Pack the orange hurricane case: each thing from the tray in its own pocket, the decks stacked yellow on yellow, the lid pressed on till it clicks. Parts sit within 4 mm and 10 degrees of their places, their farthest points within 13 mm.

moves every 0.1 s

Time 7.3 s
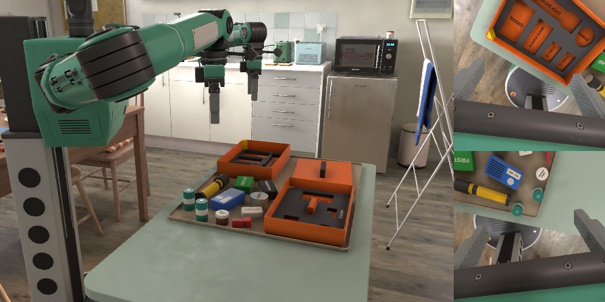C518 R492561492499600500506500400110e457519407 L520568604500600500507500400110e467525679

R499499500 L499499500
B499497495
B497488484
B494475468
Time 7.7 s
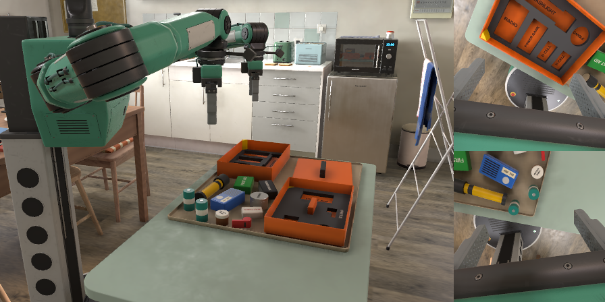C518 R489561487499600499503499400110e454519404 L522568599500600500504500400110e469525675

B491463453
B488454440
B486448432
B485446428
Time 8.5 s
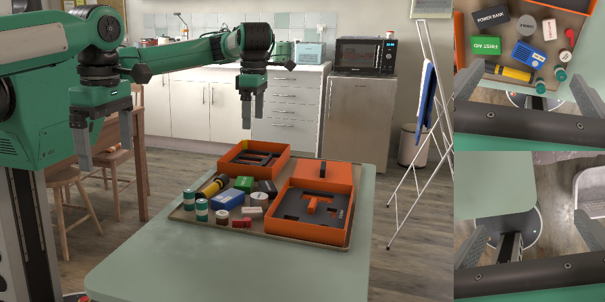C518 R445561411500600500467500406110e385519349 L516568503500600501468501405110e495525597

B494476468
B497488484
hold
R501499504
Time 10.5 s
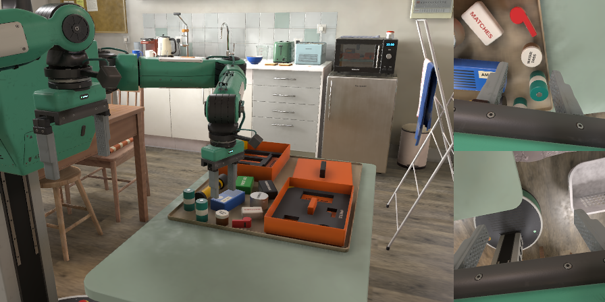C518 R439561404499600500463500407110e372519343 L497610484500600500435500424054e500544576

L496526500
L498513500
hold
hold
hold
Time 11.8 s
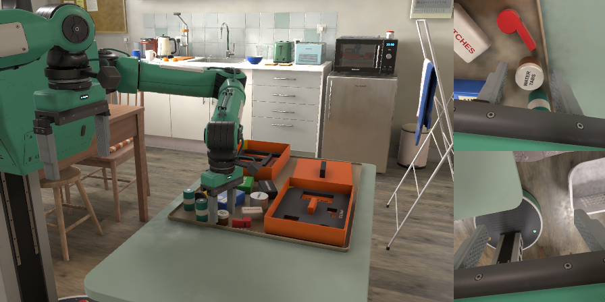C518 R439561404499600500463500407110e372519343 L497625483501600500434500425054e499553574

L499505501
hold
hold
L500499501500500500477
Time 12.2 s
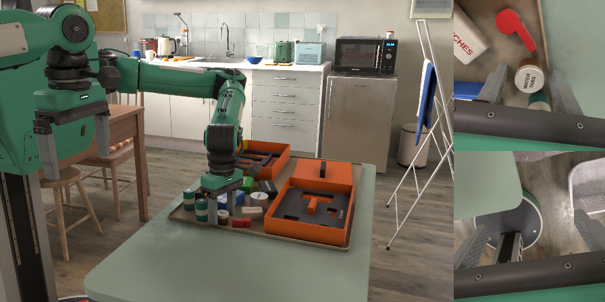C518 R439561404499600500463500407110e372519343 L497626483501600500434500425053e499554574

hold
hold
hold
hold
L499499501500500500497
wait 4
L499499501
hold
hold
L499499500
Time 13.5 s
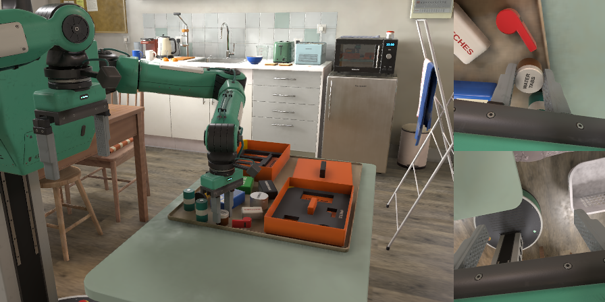C518 R439561404499600500463500407110e372519343 L497626484500600500434501425033e499554574

hold
L499497501
L499490501e501492499
L500482501
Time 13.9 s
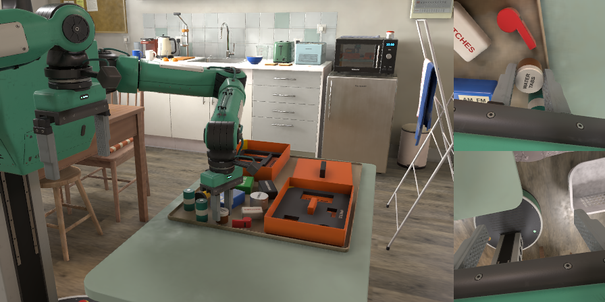C518 R439561404499600500463500407110e372519342 L497623484500600500434500425033e499552574

L506470499500502499500
L514463497500505499500
L529469493500508500500
L543482490500511500500
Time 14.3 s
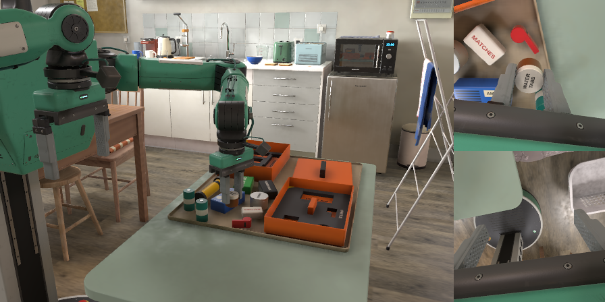C518 R439561404499600500463500407110e372519342 L506611482501600500428501431033e500546574

L551492488500512500500e503493482
L553495487500512500500
L553497487500512499500
L552499487500512499500
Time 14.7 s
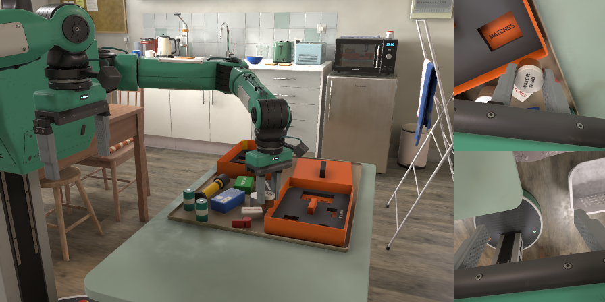C518 R439561404499600500463500407110e372519342 L528609476500600500417501444033e501544566

L553500487500512499500
L553501487500512499500e500501465
L551503488500512499500
L548505488499512499500
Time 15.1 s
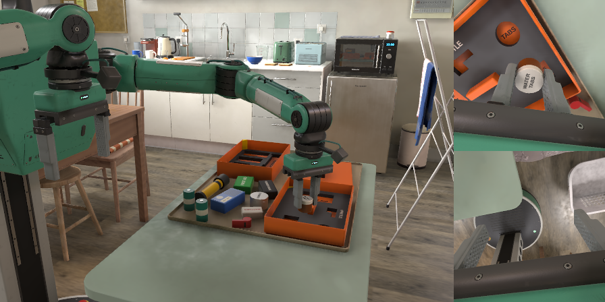C518 R439561404499600500463500407110e372519343 L550610471500600500408500460033e502545552

L537508491499509499500
L525509495500506498500
L512506498500504498500
hold
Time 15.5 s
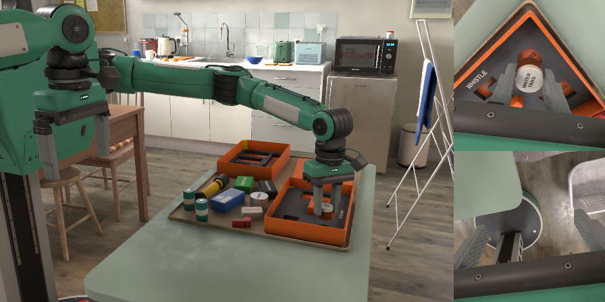C518 R439561404499600500463500407110e372519342 L560613469501600500405501468033e500548541

hold
hold
L499507501500499500500
L499514502501499501500
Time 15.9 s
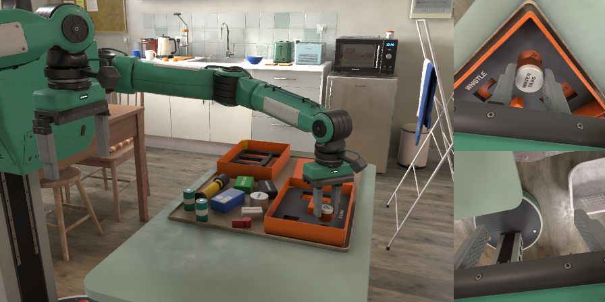C518 R439561404499600500463500407110e372519342 L560615469501600500406501467033e500549541

L499519502
L500517501
L499514501
L498510501
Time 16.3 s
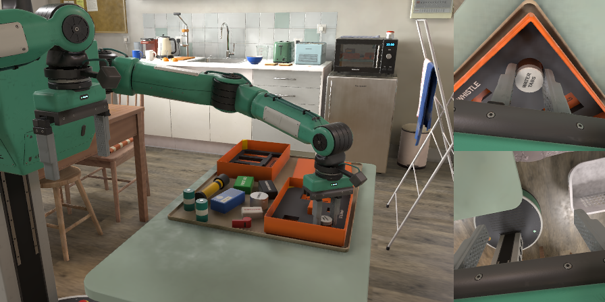C518 R439561404499600500463500407110e372519342 L560622469500600501406501467033e500553539

L499505501e498501495
hold
hold
hold
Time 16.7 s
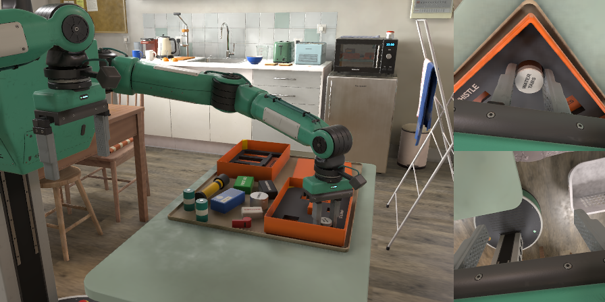C518 R439561404499600500463500407110e372519342 L560623469500600501406501467033e499553538

L499499502500500500506
hold
hold
hold
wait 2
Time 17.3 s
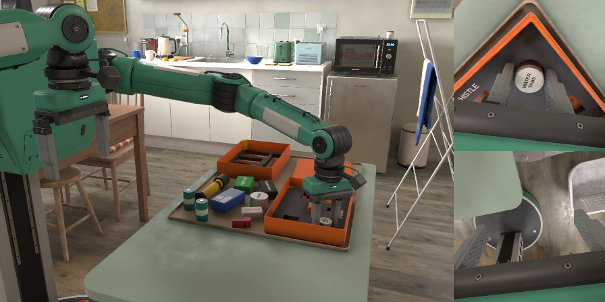C518 R439561404499600500463500407110e372519342 L560623469500600501406501467039e500553539

L499490501
L497480502
L491470510
L483466520
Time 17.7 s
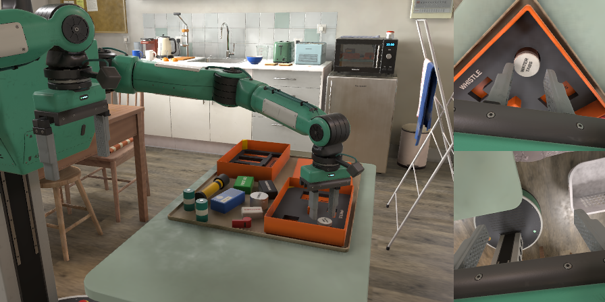C518 R439561404499600500463500407110e372519342 L557615472501600501406501467039e501549543

L474470531e505484548
L467480538499500501532e502488556
L463490542e499494556
L462496543e495498555
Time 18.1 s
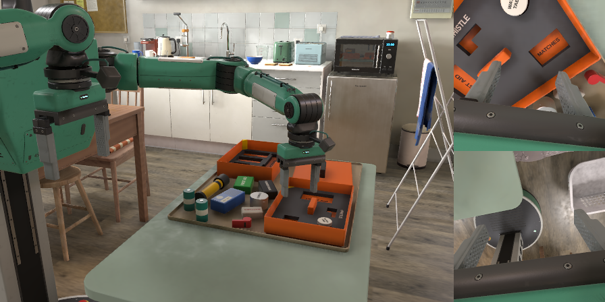C518 R439561404499600500463500407110e372519342 L544607486501600500406501467071e501544566

L461499542e492499552
L461502542e490500548
L462506542e488501545
L465510539e487503541
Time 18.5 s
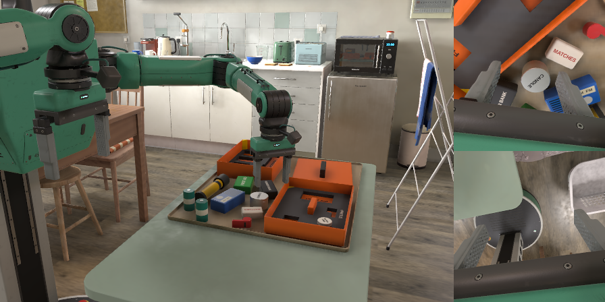C518 R439561404499600500463500407110e372519342 L528609503501600500406501467071e497543587

L474514529
L484515517
L492511508
hold
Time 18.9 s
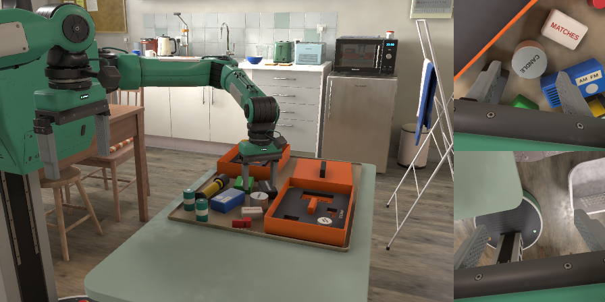C518 R439561404499600500463500407110e372519342 L522614509500600500406500467071e493545596

hold
hold
L499508500
L499517499
L499521500
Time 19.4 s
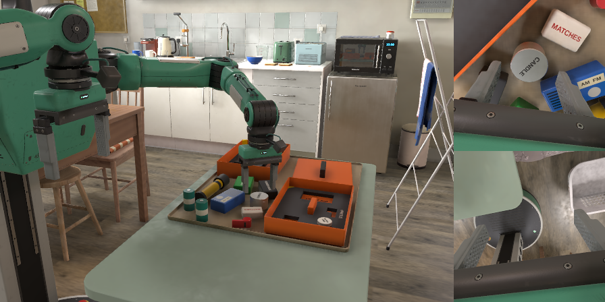C518 R439561404499600500463500407110e372519342 L522617509500600500406500467071e493547596

L499520500
L499516500
L499512500
L499506501
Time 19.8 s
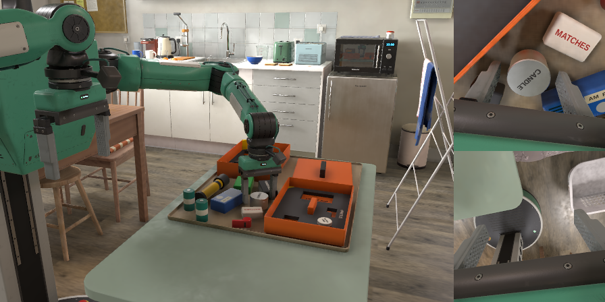C518 R439561404499600500463500407110e372519342 L522625509500600500406500467071e493550595

hold
hold
L500499500500501499477
hold
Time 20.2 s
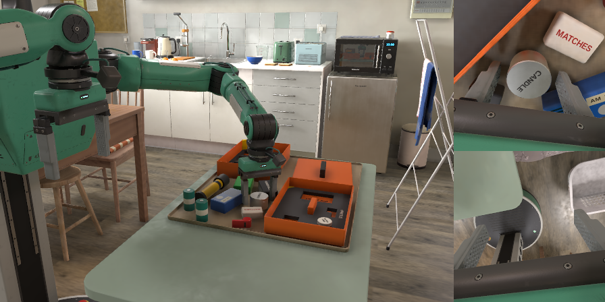C518 R439561404499600500463500407110e372519342 L522626509500600500405501467069e493551595

L499499500500500500500
hold
hold
L499499501500500500496
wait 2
L500491500
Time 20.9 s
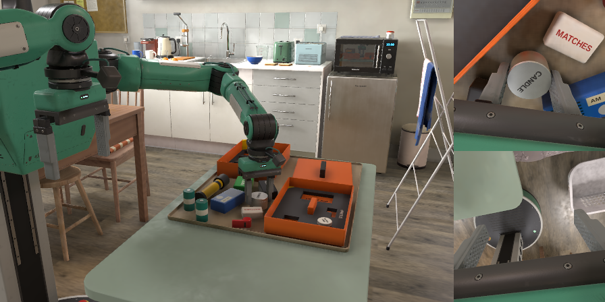C518 R439561404499600500463500407110e372519342 L522626509500600500405500467050e493551595

L500483501
L500471506e499486505
L500463514e496482512
L502463527e490484524
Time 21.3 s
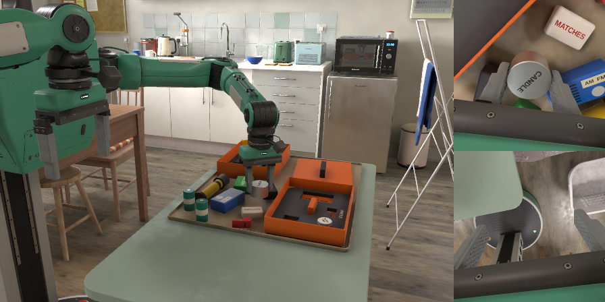C518 R439561404499600500463500407110e372519342 L522615512501600500405501468050e492545598

L503471538e485489531
L504480546e481492535
L505488549e479493535
L505494550
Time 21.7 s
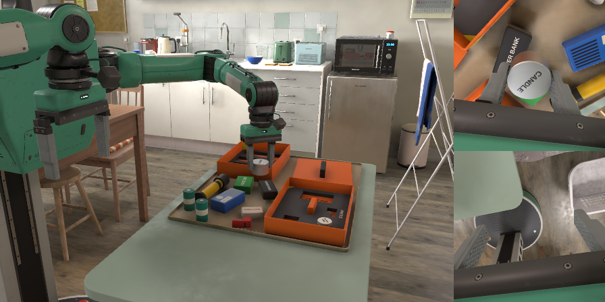C518 R439561404499600500463500407110e372519342 L524606529500600500405500467050e484541613

L505497550
L504500551
L504503551
L505506549
